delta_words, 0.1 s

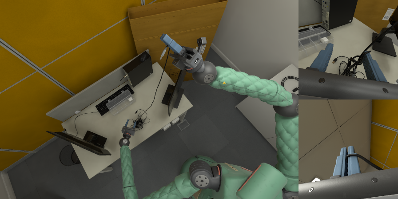R 12 472 362, -68 -69 25, -43 65 63, 3. L -290 1585 340, 21 31 93, 98 0 -22, 60. Camera 1830, -8 94 33, 100 8 0

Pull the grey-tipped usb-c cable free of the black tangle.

R right 1 up 6 near 1 close 3 L left 5 down 5 away 6 tipnear 1
